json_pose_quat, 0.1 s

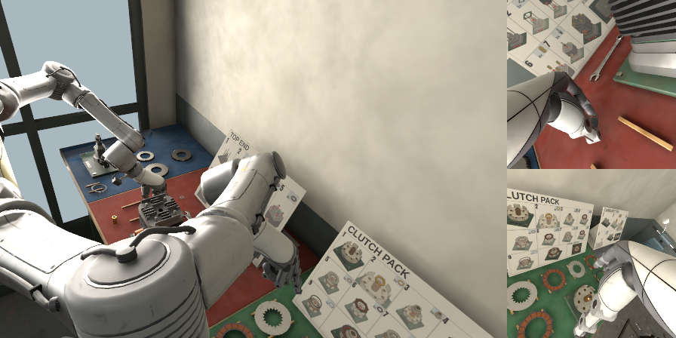R 504 -441 1171, 0 0 -100, 51 -86 0, 74, tips 9 -10 133, 16 112 134, 7 47 81, -11 43 71. L 516 196 867, 2 -1 -100, -87 50 -2, 0, tips 18 -40 123, 19 -63 124, 7 -47 73, -10 -44 64. Base. Camera 155 -748 1757, 53 62 -58, 80 -59 11
{"right": {"position": [0.504, -0.441, 1.171], "rotation": [0.000, -0.965, -0.262, 0.002], "gripper": 0.074, "thumb": [0.009, -0.010, 0.133], "index": [0.016, 0.112, 0.134], "middle": [0.007, 0.047, 0.081], "ring": [-0.011, 0.043, 0.071]}, "left": {"position": [0.516, 0.196, 0.867], "rotation": [0.006, -0.502, 0.865, -0.010], "gripper": 0.000, "thumb": [0.018, -0.040, 0.123], "index": [0.019, -0.063, 0.124], "middle": [0.007, -0.047, 0.073], "ring": [-0.010, -0.044, 0.064]}, "base": [0.000, 0.000, 0.000]}

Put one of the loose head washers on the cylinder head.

{"right": {"gripper": 0.073, "thumb": [0.009, -0.011, 0.133], "middle": [0.006, 0.047, 0.081]}, "left": {"position": [0.516, 0.196, 0.877], "rotation": [0.006, -0.502, 0.865, -0.011], "thumb": [0.019, -0.047, 0.120], "index": [0.020, -0.056, 0.121], "middle": [0.007, -0.047, 0.071], "ring": [-0.010, -0.045, 0.063]}}
